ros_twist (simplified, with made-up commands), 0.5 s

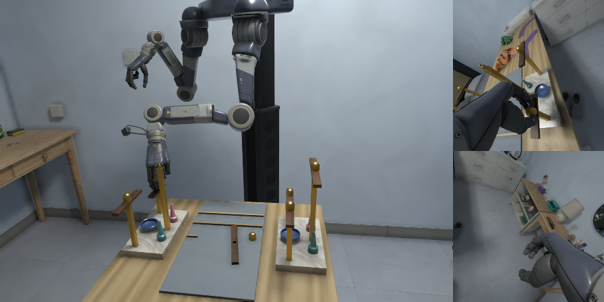R 331 -330 393, 0 0 -100, 100 0 0, 30, tips 15 24 125, 24 70 126, 7 69 125, -10 40 66, -21 39 59. L 487 202 135, 0 0 -100, -42 -91 0, 15, tips 16 -31 124, 24 -61 125, 6 -63 125, -10 -40 63, -21 -39 57. Base. Camera 803 1185 605, -49 -80 -34, -84 54 -5

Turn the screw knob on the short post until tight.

right_twist: {linear: {x: 0.000, y: 0.001, z: 0.000}, angular: {x: 0.00, y: 0.00, z: 0.00}}
right_gripper: {position: 0.030}
right_thumb: {thumb_x: 0.000, thumb_y: 0.000, thumb_z: 0.000}
right_index: {index_x: 0.000, index_y: 0.000, index_z: 0.000}
right_middle: {middle_x: 0.000, middle_y: 0.000, middle_z: 0.000}
right_ring: {ring_x: 0.000, ring_y: 0.000, ring_z: 0.000}
right_little: {little_x: 0.000, little_y: 0.000, little_z: 0.000}
left_twist: {linear: {x: 0.000, y: -0.003, z: 0.000}, angular: {x: -0.01, y: 0.00, z: -1.81}}
left_gripper: {position: 0.000}
left_thumb: {thumb_x: 0.000, thumb_y: 0.000, thumb_z: 0.000}
left_index: {index_x: 0.000, index_y: 0.002, index_z: -0.001}
left_middle: {middle_x: 0.000, middle_y: 0.003, middle_z: 0.000}
left_ring: {ring_x: 0.000, ring_y: -0.001, ring_z: -0.009}
left_little: {little_x: 0.000, little_y: -0.001, little_z: -0.005}
cmd_vel: {linear: {x: 0.000, y: 0.000}, angular: {z: 0.000}}
